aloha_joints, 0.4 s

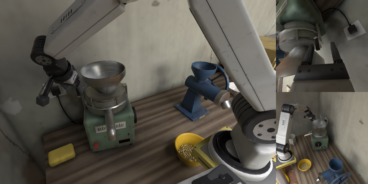R joints -45 32 90 -37 54 108, 547 313 314, 46 -22 -86, 63 77 14, 46. Camera 40 339 587, 72 -42 -54, -51 -86 0
[-0.792, 0.557, 1.571, -0.641, 0.934, 1.885, 0.67]

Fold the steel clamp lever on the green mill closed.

[-0.791, 0.583, 1.526, -0.620, 0.937, 1.913, 0.67]
